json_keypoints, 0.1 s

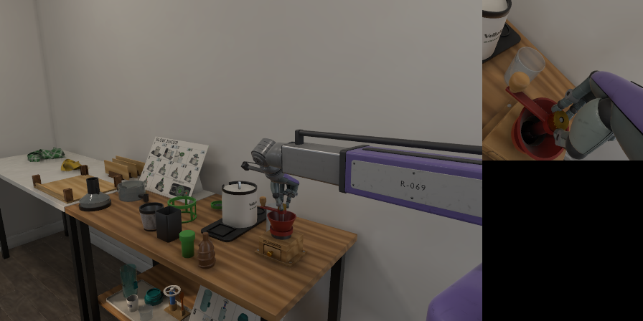R 733 -58 179, -6 -2 -100, 33 -94 0, 16, tips 7 31 120, 26 61 123, 3 62 122, -8 29 64, -17 31 56. Base. Camera -45 641 596, 80 -55 -25, -57 -82 -1
{"arm": {"points": [740.2, -55.5, 298.5, 726.9, -40.9, 178.7, 739.0, -75.0, 178.7], "thumb": [7.3, 30.7, 120.3], "index": [26.0, 61.4, 122.7], "middle": [3.3, 62.4, 122.2], "ring": [-7.6, 29.1, 64.2], "little": [-16.9, 31.4, 56.5]}, "base": [0.0, 0.0, 0.000]}

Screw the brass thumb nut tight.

{"arm": {"points": [741.3, -57.6, 299.4, 731.7, -47.6, 179.8, 733.5, -68.1, 179.7], "thumb": [23.3, 60.7, 106.3], "index": [20.0, 42.4, 115.7], "middle": [5.0, 46.1, 114.5], "ring": [-7.8, 29.4, 63.2], "little": [-16.5, 31.4, 57.1]}, "base": [-0.2, 0.0, 0.000]}
